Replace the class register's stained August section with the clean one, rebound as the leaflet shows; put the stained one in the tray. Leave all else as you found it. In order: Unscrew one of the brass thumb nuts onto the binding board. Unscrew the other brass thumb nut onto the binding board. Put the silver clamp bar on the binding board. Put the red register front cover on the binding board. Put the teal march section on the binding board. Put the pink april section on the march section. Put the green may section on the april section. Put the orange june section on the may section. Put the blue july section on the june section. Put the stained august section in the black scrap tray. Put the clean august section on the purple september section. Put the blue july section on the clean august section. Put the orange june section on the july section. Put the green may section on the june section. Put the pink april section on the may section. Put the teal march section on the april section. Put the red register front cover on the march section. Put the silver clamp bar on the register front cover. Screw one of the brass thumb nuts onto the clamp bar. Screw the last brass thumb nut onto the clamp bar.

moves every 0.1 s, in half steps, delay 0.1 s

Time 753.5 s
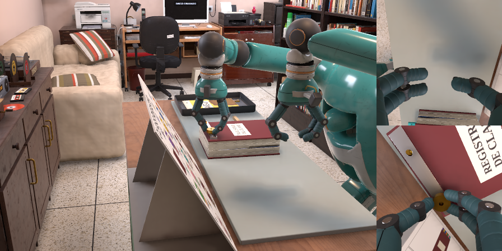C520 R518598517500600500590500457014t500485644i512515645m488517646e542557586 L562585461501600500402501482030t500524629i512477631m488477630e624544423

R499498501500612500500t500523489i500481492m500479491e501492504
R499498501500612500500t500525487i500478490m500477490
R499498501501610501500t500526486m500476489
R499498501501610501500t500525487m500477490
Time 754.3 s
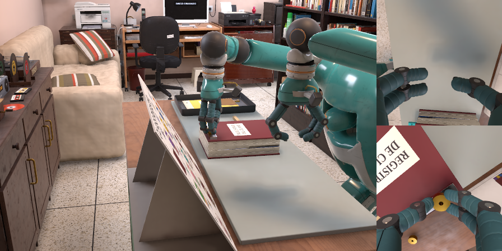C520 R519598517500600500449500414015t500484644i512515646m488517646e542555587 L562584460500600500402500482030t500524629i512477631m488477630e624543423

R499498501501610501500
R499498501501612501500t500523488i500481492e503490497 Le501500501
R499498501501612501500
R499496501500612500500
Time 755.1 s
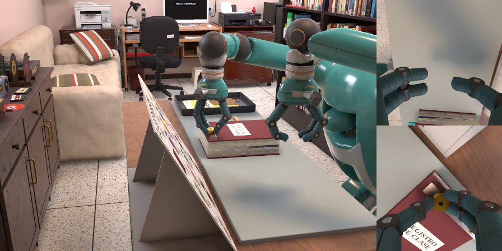C520 R519598516500600500419500559015t500484644i512515646m488517646e543552586 L562585461501600500402501482030t500524629i512477631m488477630e624543423

R499496501500612500500
R500496500500604500500e504486499
R500496500500564500500
R500496500500524500500
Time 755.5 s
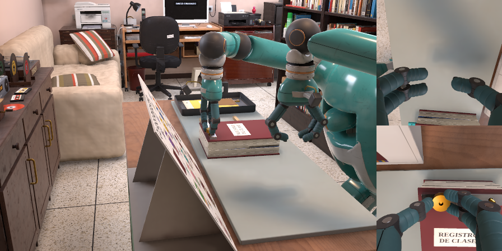C520 R519598516500600501488499599015t500484644i512515646m488517646e543551586 L562585461501600500402501482030t500524629i512477631m488477630e624543423

hold
R503496500t500522489i500482492m500480491
hold
Rt500517492i500486494m500484494
Rt500506498i500495499m500495499
Rt500499500i500501500m500501500
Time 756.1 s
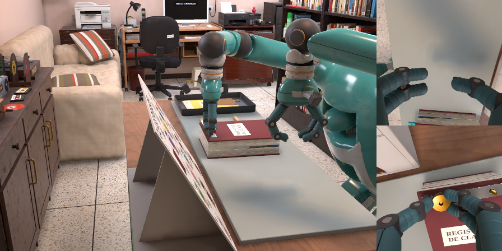C520 R519598516500600501498499600015t500484644i512515646m488517646e543550585 L562585461501600500402501482030t500524629i512477631m488477630e624543423

Rt500498500i500502500m500502500
R501496499t500498499i500503499m500503499
Rt500497500i500504500m500504500
Rt500493501i500508500m500506500
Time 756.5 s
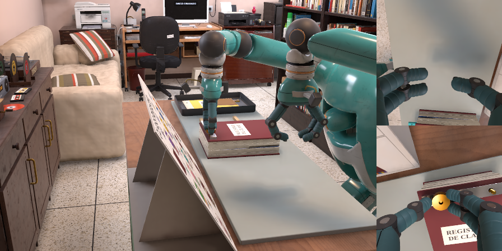C520 R519597516500600501498499600022t500481644i512519646m488520646e543550585 L562585461501600500402501482030t500524629i512477631m488477630e624543423

Rt500494501i500508500
Rm500503500
Ri500502500
R500496500t500499500
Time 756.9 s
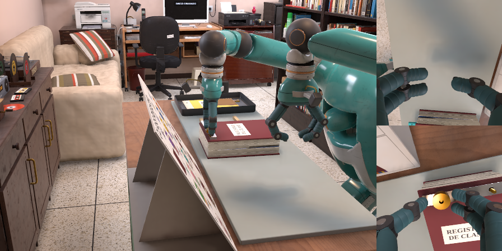C520 R519597516500600501498499600034t500475645i512526646m488525647e544550585 L562585461501600500402501482030t500524629i512477631m488477630e624543423

R500488500
R500480500
R500474500499498501500
R492470512500474500500
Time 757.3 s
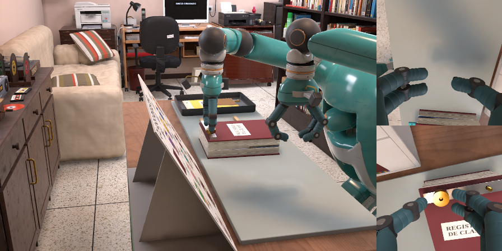C520 R519594516500600500498500600035t500474645i512526646m488525647e544549585 L562585461501600500402501482030t500524629i512477631m488477630e624543423

R482472527500440500500
R473482535500414500500
R470494541501402499500
R468500542501398499500e493508531
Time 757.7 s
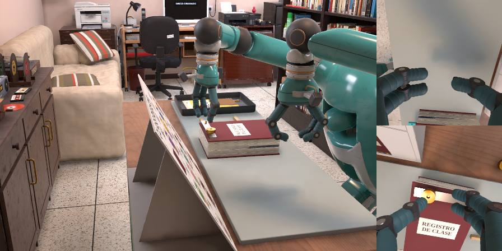C520 R514589522500600500451500587035t500474645i512526646m488525646e543548588 L562585461501600500402501482030t500524629i512477631m488477630e624543423

R468502545500396500500e491502532
R469502544500396500500
R469500544501396499500
R468502542501396499500
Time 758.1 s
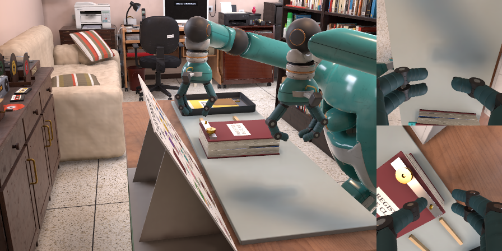C520 R508589531500600500404500528035t500474645i512526646m488525646e542549595 L562585461500600500402501482030t500524629i512477631m488477630e624543423

R468502542500396500500
R469502544500396500500e496504528
R471500542501394499500e499500523
R468500542501394499500e500500521
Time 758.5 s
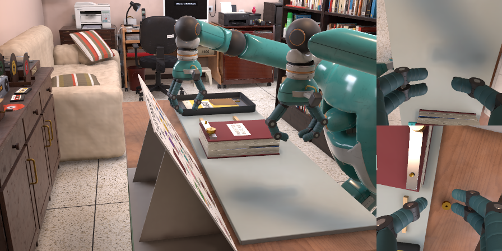C520 R501590541500600500413500451035t500474645i512526646m488525646e540551601 L562585461500600500402501482030t500524629i512477631m488477630e624543423

R468502542501396499500
R468504542500398500500
R470508541499398499500
R474526537500412500500
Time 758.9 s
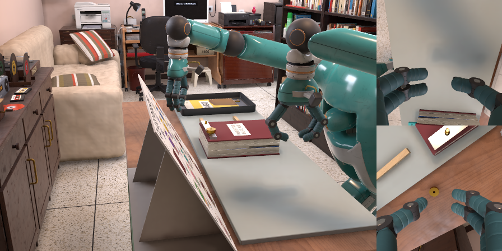C520 R494590550500600500472500404035t500474645i512526646m488525646e540552605 L562585461501600500402501482030t500524629i512477631m488477630e624543423

R480554529501430499500
R488568516501456499500
R494568508500480500500e496528520
R500558503
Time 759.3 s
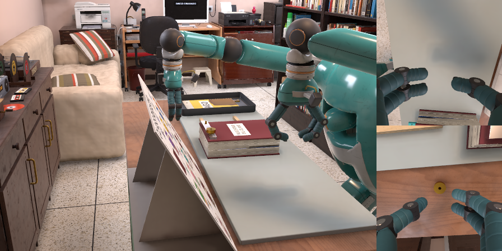C520 R490600555500600501515500401035t500474645i512526646m488525646e539558609 L562585461501600500402501482030t500524629i512477631m488477630e624543423

R501546501
R500528500
R500512500
hold
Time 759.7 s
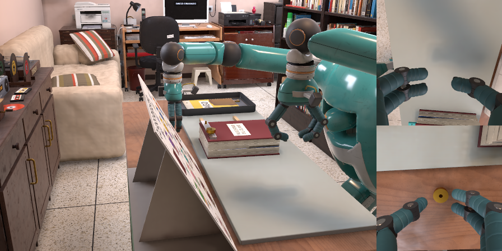C520 R490610556500600500518500402035t500474645i512526646m488525646e538563612 L562585461501600500402501482030t500524629i512477631m488477630e624543423

hold
R499512499t500501500m500499500
R497526500t500502500i500499500m500498500
R499530499t500510497i500492498m500492498
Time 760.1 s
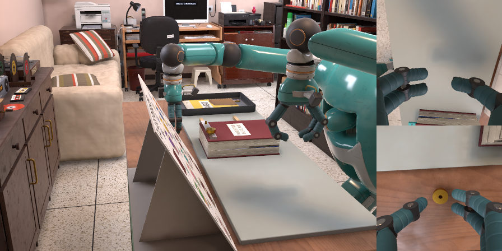C520 R490612555500600500518500402034t500474645i512526646m488525646e538563612 L562585461501600500402501482030t500524629i512477631m488477631e624543423

R500526500t500503500i500498500m500498500
R500514500t500498501i500500501m500501501
Rm500503501
hold
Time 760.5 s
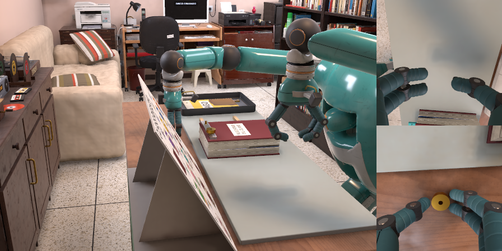C520 R490617555500600500517500402029t500477645i512524646m488523647e538566612 L562585461501600500402501482030t500524629i512477631m488477630e624543423

Rm500501500
Rt500504500i500496500m500495500
Rt500505500i500495500
Rt500505500i500495500m500495500
Rt500505500i500495500m500495500
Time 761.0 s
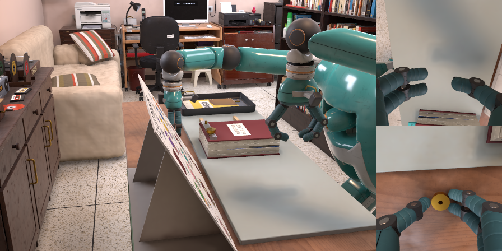C520 R490617555500600500517500402025t500478645i512521647m488520647e538566612 L562585461501600500402501482030t500524629i512477631m488477630e624543423

Rt500502500i500499500m500498500
Rt500506498i500496499m500495498
Rt500511495i500493497m500491496
Rt500512495i500491497m500490496
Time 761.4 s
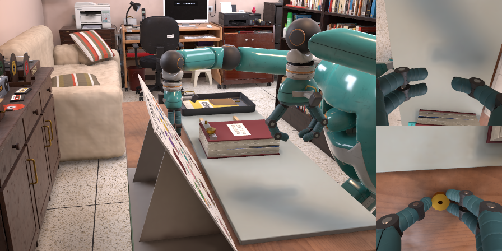C520 R490617555500600500517500402020t500481646i512518647m488518647e538566612 L562585461501600500402501482030t500524629i512477631m488477630e624543423

R500498500t500512495i500491497m500489496
R500482500t500509497i500493498m500492498
R500462500
R500444500
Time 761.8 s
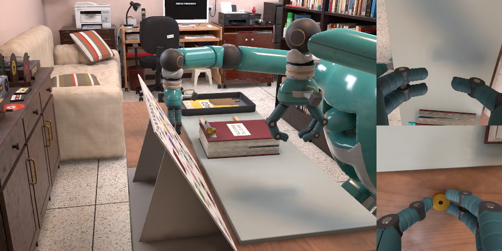C520 R490614555500600500518500402017t500483645i512517646m488517646e538565612 L562585461501600500402501482030t500524629i512477631m488477630e624543423

R501430499
R506414495500490500500e507452483 Le500500500
R512408489500474500500
R525436480500444500500
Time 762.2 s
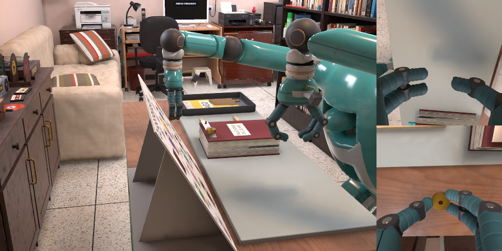C520 R491597555500600500523500403017t500483645i512517646m488517646e539558610 L562585461501600500402501482030t500524629i512477631m488477630e624543423

R540476470501414499500
R546496464501400499500m500491497
R546500464500398500500t500511496i500492497m500490496e499500496
R547502466499398499500t500513495i500491497m500489496e500496497 L500500500
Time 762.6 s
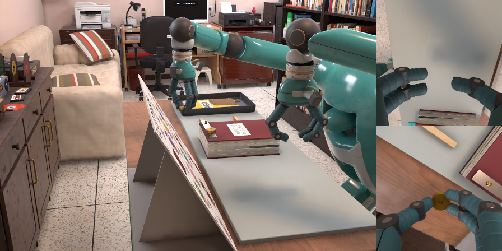C520 R499592548500600501577501436017t500483645i512517646m488517646e540554608 L562585461501600500402501482030t500524629i512477631m488477630e624543423

R547502466500398497500i500490497m500488496
R547502466501398499500e503492492
R547502463499398499500e503488492
R546500464499398499500e502492487
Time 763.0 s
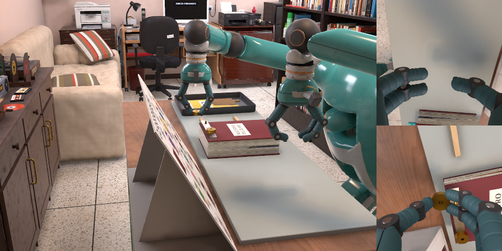C520 R509593541500600501600500508016t500483645i512516646m488516646e540553606 L562585461501600500402501483030t500524629i512477631m488477630e624543423

R547500466499398499500
R544502468499404499500
R537502472500416500500
R519504483500438500500
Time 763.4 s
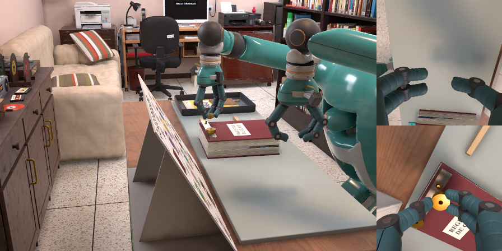C520 R518593534500600500573500568016t500483645i512516646m488516646e540553603 L562585461501600500402501482030t500524629i512477631m488477630e624543423

R503506494501460499500
R499504499501480499500t500511496i500492497m500491497
Rt500509497i500494498m500492498
Rm500492497
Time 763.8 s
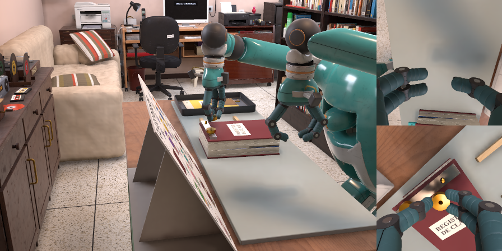C520 R521593532500600501546499589016t500483645i512516646m488517646e540555601 L562585461501600500402501482030t500524629i512477631m488477630e624543423

hold
R497500503
R488502511
R481502517
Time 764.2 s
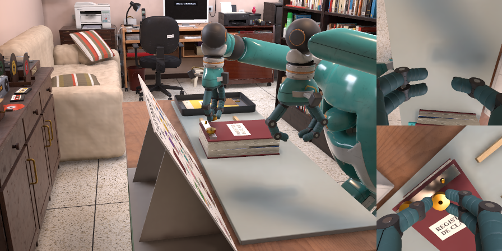C520 R520593532500600501547499588017t500483645i512516646m488517646e540555601 L562585461501600500402501482030t500524629i512477631m488477630e624543423

R478504520
R481504517
R488506511
R496508504
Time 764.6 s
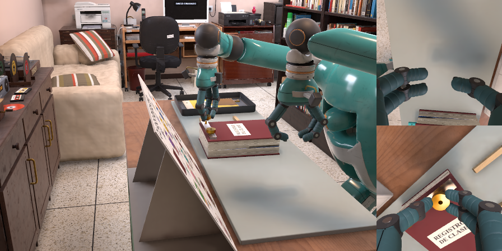C520 R516594536500600501547499588017t500483645i512516646m488517646e539556604 L562585461501600500402501482030t500524629i512477631m488477630e624543423

R500512500
R501512499e500500506
R500508500
hold
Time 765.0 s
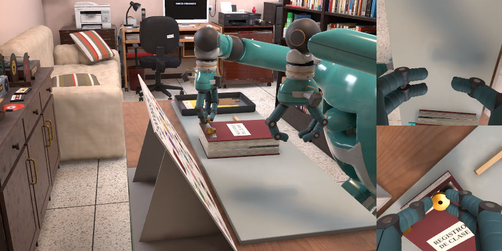C520 R516597536500600501547499588017t500483645i512516646m488516646e539556605 L562585461501600500402501482030t500524629i512477631m488477630e624543423

Rt500510496
hold
R500502500500502500500t500511496i500493497m500491497
R500502500500516500500t500514494i500490496m500489496
R499500501499534501500
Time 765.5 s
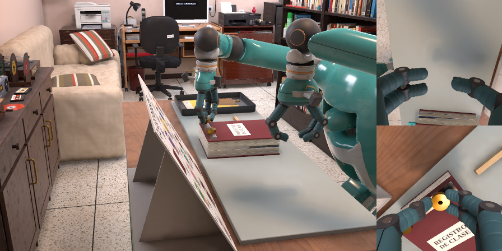C520 R516597536500600501547499588017t500483645i512516646m488516646e539556605 L562585461501600500402501482030t500524629i512477631m488477630e624543423

R499500501499554501500
R497500500500572500500t500515494m500488496
R496500501500590500500e501492501
R496500501500604500500i500490496
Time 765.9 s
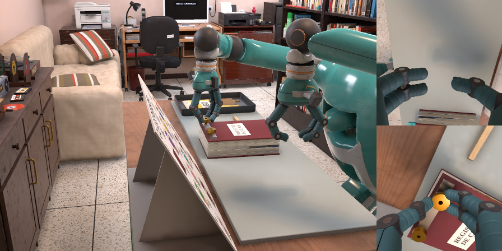C520 R515597536500600500577500564016t500483645i512516646m488516646e539556605 L562585461501600500402501482030t500524629i512477631m488477630e624543423

R497500503501608501500t500517493i500487496m500485495
R497502503501610501500t500518492i500485495m500484494e503490503 Le501500501
R497500503500610503500t500519491i500484494m500482493 Le499508499
R497500503499610501500t500518492i500485494m500483493
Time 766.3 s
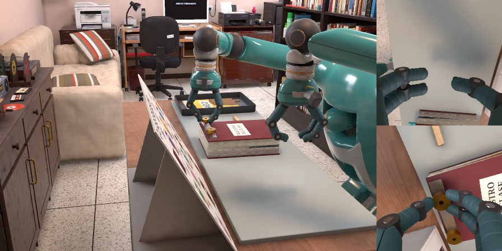C520 R515597536500600501598500479015t500484645i512517646m488517646e540554605 L562585461501600500402501483030t500524629i512477631m488477631e624543423

R496500504500610500500t500517492m500484493
R496500504500610500500t500516493i500486495m500485494
R497500503501610501500t500515493e504486504
R497500506500610503500
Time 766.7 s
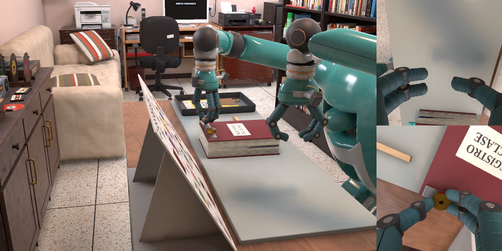C520 R515597537501600500551500414015t500484645i512517646m488516646e540553606 L562585461500600500402501482030t500524629i512477631m488477630e623544423

R497500506500610503500
R497500506501610501500
R498500504500610500500e503486500
R498500504500610500500
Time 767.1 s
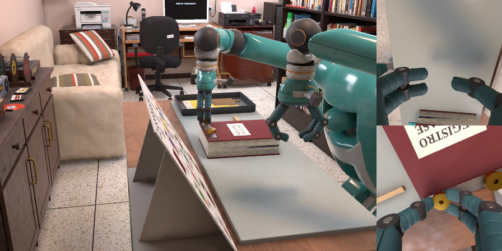C520 R516597537500600500471500404015t500484645i512517646m488516646e540551607 L562585460501600500402501482030t500524629i512477631m488477630e624544423

R498500504501610501500
R498500504501610501500
R498500504501610501500e504486502
R498500504501610501500
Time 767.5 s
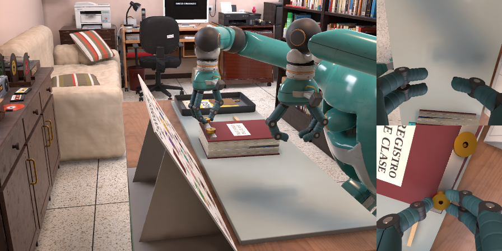C520 R516597537500600500410500456015t500484645i512516646m488516646e541549607 L562585460501600500402501482030t500524629i512477631m488477630e623544423

R498500504501610501500
R498500504500610500500t500517493e504484499
R498500504500610500500
R500500503501610501500
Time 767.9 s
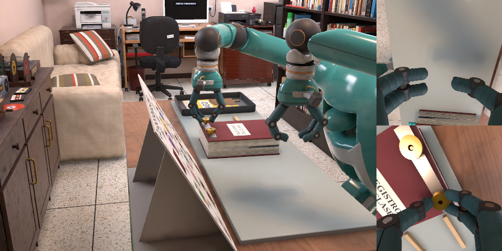C520 R516597536500600500407500537015t500483645i512516646m488515646e542546607 L562585460501600500402501482030t500524629i512477631m488477631e623544423

R499500501501610501500i500488495m500488495e506484497
R499500501500610500500
R499500501499610501500
R499500501500602500500
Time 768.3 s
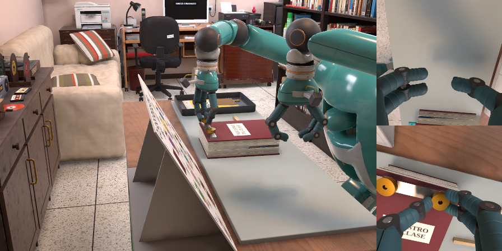C520 R516597536500600500455500589015t500483645i512515646m488515646e543543606 L562585460501600500402501482030t500524629i512477631m488477630e623544423

R499500501500564500500
Re504490499
Rt500514494i500491496m500490496
Rt500516493i500490496m500489496
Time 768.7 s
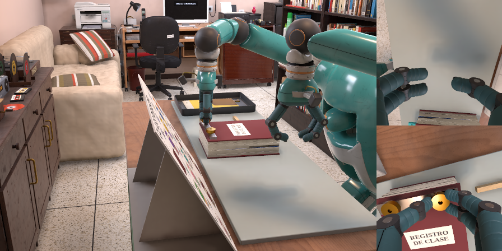C520 R516597536500600500502500600015t500483645i512515646m488515646e543542606 L562585461501600500402501483030t500524629i512477631m488477630e623544423

Rt500510496i500494498m500493498
R500500503500496500500t500503499i500498499m500497499
R500500503500486500500t500499500i500501500m500501500
R501500501501454499500t500498500i500502500m500502500
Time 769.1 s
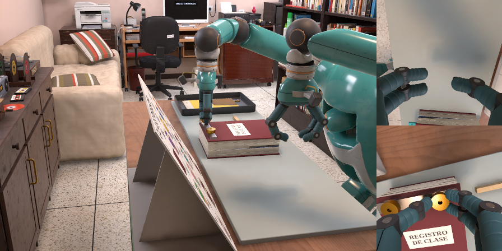C520 R516597536500600500499500600017t500482645i512516646m488516646e544541606 L562585461501600500402501482030t500524629i512477631m488477630e623544423

R501502501501422499500t500498500i500503500m500503500
R503502500500402500500t500497500i500504500m500504500
R503500500500392500500e496510501
R501500501500390500500m500503500
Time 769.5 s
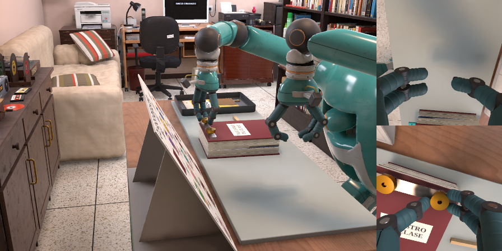C520 R516597536500600500442500582025t500478646i512520646m488519646e543544606 L562585461501600500402501482030t500524629i512477631m488477630e623544423

R501500501500390500500t500499500i500502500m500502500
R501502501501390499500t500499500m500502500e497512503
R501500501500390497500i500502501
R500500503499390499500
